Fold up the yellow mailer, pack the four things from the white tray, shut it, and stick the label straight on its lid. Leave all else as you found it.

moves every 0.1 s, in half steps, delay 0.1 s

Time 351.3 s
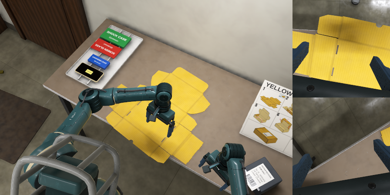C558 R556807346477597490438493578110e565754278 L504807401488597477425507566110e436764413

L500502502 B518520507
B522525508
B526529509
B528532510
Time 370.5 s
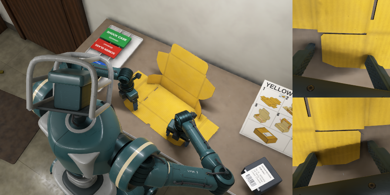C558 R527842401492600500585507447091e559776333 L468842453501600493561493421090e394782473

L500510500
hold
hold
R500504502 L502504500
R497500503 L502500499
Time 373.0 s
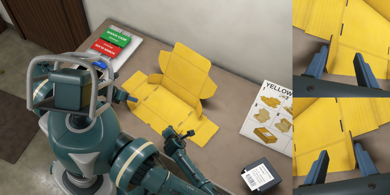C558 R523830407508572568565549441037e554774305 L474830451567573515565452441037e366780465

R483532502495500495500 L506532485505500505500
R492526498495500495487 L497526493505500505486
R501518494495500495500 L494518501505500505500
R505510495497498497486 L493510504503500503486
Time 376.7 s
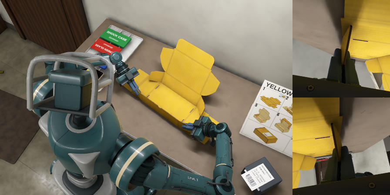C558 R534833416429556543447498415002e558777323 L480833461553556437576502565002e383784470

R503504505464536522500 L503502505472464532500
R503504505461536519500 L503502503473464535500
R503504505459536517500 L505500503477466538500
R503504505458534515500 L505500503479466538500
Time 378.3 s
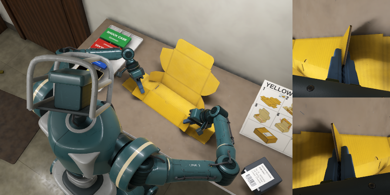C558 R536834421439576522426436519002e562766338 L484834465531577444471564571002e396776477

R500504500502498500500 L500500498499502498500
R499504498517492498500 L498500500502508484500
R499502496533486498500 L494498499505514468500
R497502493544480496500 L493498496508520457500
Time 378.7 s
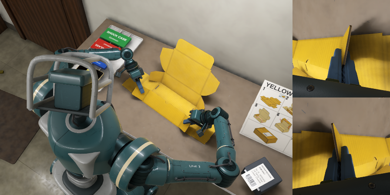C558 R536834420439575526425435511002e562767337 L484834465535575444479565573002e395776477

R498502491548476495500 L493498496511524453500e463510489
R498502491548472495500 L494500499511528453500
R497504493548470495500 L494500499511530455500
R497504495545466494500 L494500499512532458500
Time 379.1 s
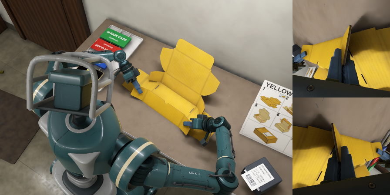C558 R536833419434564539425438475002e561771329 L483834464548564441515561578002e387779474

R497502495543466492500 L494498499516534459500
R495502495542464487500 L495500497517536461500
R495502497542462485500e496512509 L497500497519538461500
R497502497540460487500 L497500497519538463500
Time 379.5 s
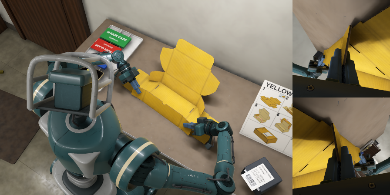C558 R536833418428555541433456440002e559776327 L482834463551555434550543575002e386783471

R497502497536458486500 L499500496520540466500
R496500499535456483500 L499500496519542470500
R494500501531454481500 L501498496521544472500
R494502501529452480500 L503498497522544474500
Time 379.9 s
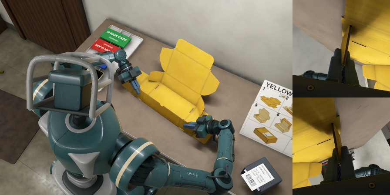C558 R535833417422553533452482414002e558778331 L481833463544553427578518560002e391786471

R494502501527452480500 L503498497524544477500e537490511
R493500503526452477500 L503498495525544479500
R491500502522452476500 L504498493527546482500
R491500502519454474500e504482534 L504496491528546484500
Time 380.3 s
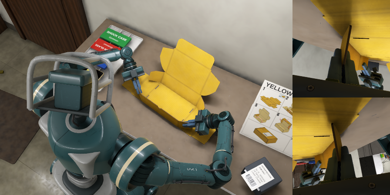C558 R535832417421559517483505402002e558778338 L481833462528559425595495532002e398784472

R491500502519454474500 L506496491530546486500
R489500502517452471500 L506496491529544488500
R489500502513452470500 L506498491529544490500
R489500502511452470500 L507498489530546493500
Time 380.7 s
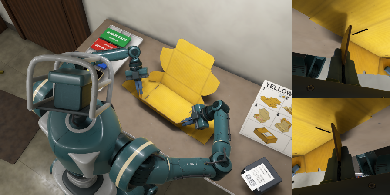C558 R533831418433574498523518404002e558774347 L482832460508574433598482491002e407781474

R487502501507452469500 L507498489531546497500
R487502503503452470500 L509498488531546501500
R487502503499452471500 L509498488528546504500
R489504504496456474500e490480551 L509498490523542507500e551478500
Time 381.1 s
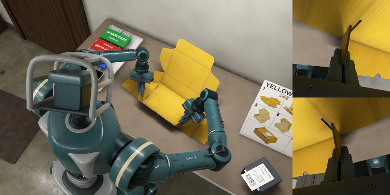C558 R531831418451586483553513417002e558771353 L483831459489586450590487458002e413778475

R491504504494464482500 L508500492517532508500e544480498
R498506501497490497500 L505500497501508502500
R502506499499516512500 L501502504488482499500
R507508497499536522500 L500502508476464496500
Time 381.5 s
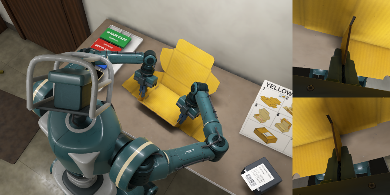C558 R530831419462588473567506426002e556768361 L483831458479588458583494444002e421774475

R509508496498542526500 L500502510472458497500
R509508498498538524500 L498502508476460498500
R506506499500528518530 L499502506482470498530
R502506500500514510500 L501500504490484498500
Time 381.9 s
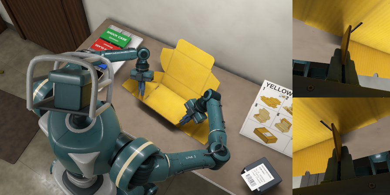C558 R532831418441579485542515411003e557772354 L483832460494579439594485471003e414778475

hold
L500500502500498500500
hold
hold
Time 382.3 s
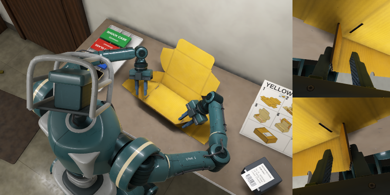C558 R532832418438577487538516409032e557773353 L483832460498577437596483476032e412779474

R504496501502502500505 L500498502500500500505
R515482499504504499500 L497482514502496499500
R528464496507508497514 L494464527503492495518
R540450495507516496500 L491450539506484493500
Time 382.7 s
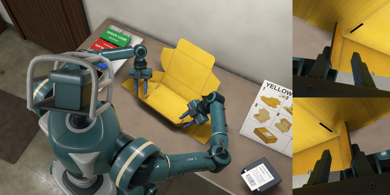C558 R534829418438578490537517409042e558773352 L483829462500578438596483478042e412778475

R544448496506524493515e521468462 L489448545507476496515
R544460498500534490500 L492460543512468503500
R539474501493540484514 L495476538514460509514
R534488504488548481500 L499488533517452514500e467478509
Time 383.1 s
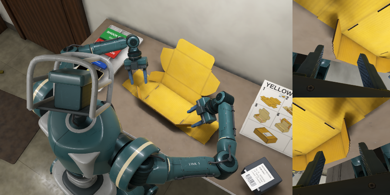C558 R544820418445583505515516402070e562766342 L481820472513583446599484499070e402773478

R530496505485552478514 L499496531520448519514
R528502503483554477500 L499502529520448521500
R530502503483554477514 L499502529520446521514
R530500503485554478500 L497502530520446519500
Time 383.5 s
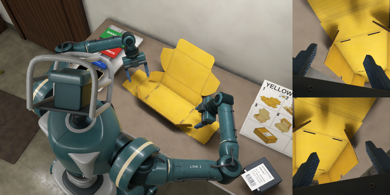C558 R550819419461591512483506402088e563763338 L481819477518591463595494531088e398770479

R528500503485554478518 L497500530520446519518
R527500500484550480500 L497500528518450519500
R527500500484546480500e504482509 L496500526516454518500
R520500501487538485500 L495500519513462515500
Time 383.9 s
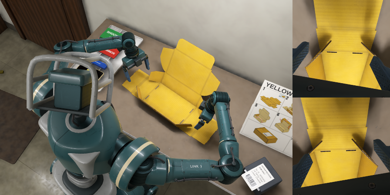C558 R556819419481597512448500414110e564760337 L480819483515597483577499564110e397768480

R514498501492526490500 L497500514510472511500
R506500499495514495500 L500500508505486505500
R502500499 L500500502
hold
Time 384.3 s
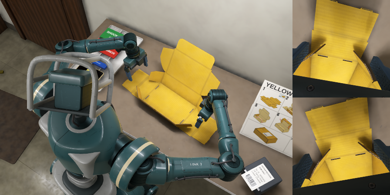C558 R558819419490599509435500424110e565758339 L480819486511599491565500576110e399767480

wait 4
R500502498
hold
hold
hold
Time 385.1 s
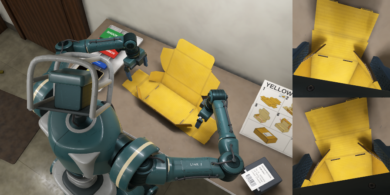C558 R558819419490599509435500424110e565758339 L479819486511599491565500576110e399767480

R497530503502500499500 L502532499502500499500e499506498
R493562504505500497500 L505564497505500497500
R485576511505500495500 L512578493505500497500
R475568519505502495487 L520568484505500497487
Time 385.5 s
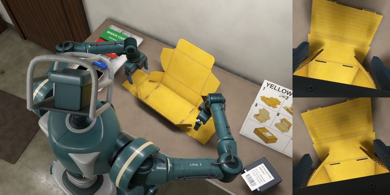C558 R557830420491599511435503424110e563762339 L481830485512599493565497576110e399771479

R464542531 L534544471
R456516537502500499477 L544518463502502499474
R458502537 L544502463
R461502534502500500481 L537500466500500498479
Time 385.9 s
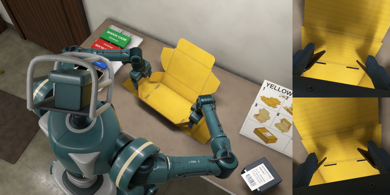C558 R548835427493599513434506425084e561766346 L488835478513599495566495575084e406775477

R466500529502500499500 L534500471
R469500526502500499490 L531500472500500498490
R470500524 L529500474
R472500524 L526500475502500499500
